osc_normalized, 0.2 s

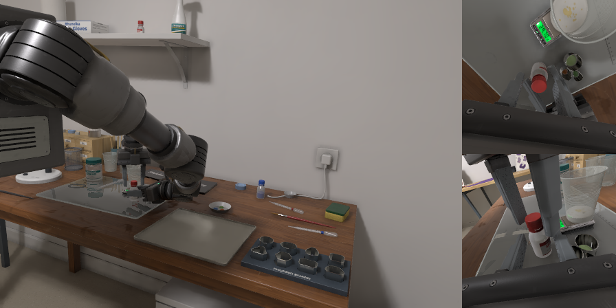R 551 116 801, -17 96 -21, 98 18 0, 44. L 550 122 834, 0 1 -100, 84 -55 0, 50. Base. Camera -191 -743 1209, 83 51 -22, 54 -84 6

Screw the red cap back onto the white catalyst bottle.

[0.003, -0.009, 0.003, 0.000, 0.000, 0.000, 0.20, 0.002, -0.001, 0.012, 0.000, 0.000, 0.000, 0.10, 0.000, 0.000, 0.000]
